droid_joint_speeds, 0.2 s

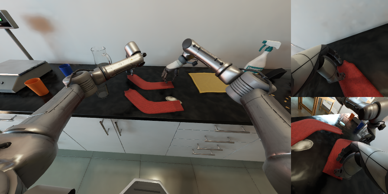R joints 77 37 -51 63 107 -83 -57, 748 -119 182, 0 0 -100, -11 99 0, 28, tips 15 29 134, 25 73 135, 7 72 135, -11 73 131. L joints 76 31 -60 67 41 -89 80, 848 183 182, 0 0 -100, -83 -55 0, 33, tips 15 -26 134, 25 -75 135, 6 -76 135, -11 -76 131. Torso joints 647. Base. Head 5 43. Camera 141 7 582, 72 6 -69, 8 -100 0

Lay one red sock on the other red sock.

[-0.11, -0.06, -0.02, -0.03, -0.07, 0.08, -0.12, 0.74, 0.000, 0.000, 0.000, 0.000, 0.000, 0.000, 0.000, 0.000, 0.000, 0.000, 0.000, 0.000, -0.08, -0.01, -0.14, -0.03, 0.00, 0.15, 0.09, 0.68, 0.000, 0.000, 0.000, 0.000, 0.000, 0.000, 0.000, 0.000, 0.000, 0.000, 0.000, 0.000, 0.001, 0.000, 0.000, 0.00, 0.00, 0.00]
